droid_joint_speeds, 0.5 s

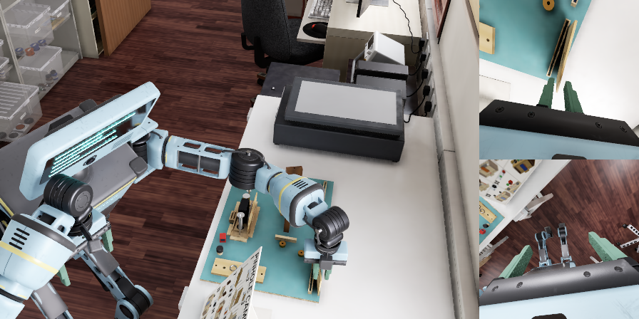R joints 140 31 -59 119 -55 115 -80, 340 -133 333, 0 0 -100, 0 -100 0, 110. L joints 119 30 -77 46 -101 94 -42, 688 344 86, 0 1 -100, 83 55 0, 20. Torso joints 301. Base. Camera 1047 -508 1257, -46 61 -65, 79 62 1

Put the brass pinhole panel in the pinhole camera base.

[0.00, 0.00, 0.00, 0.00, 0.00, 0.00, 0.00, 0.00, 0.00, 0.00, 0.00, 0.00, 0.00, 0.00, 0.00, 1.00, 0.000, 0.000, 0.000, 0.000]
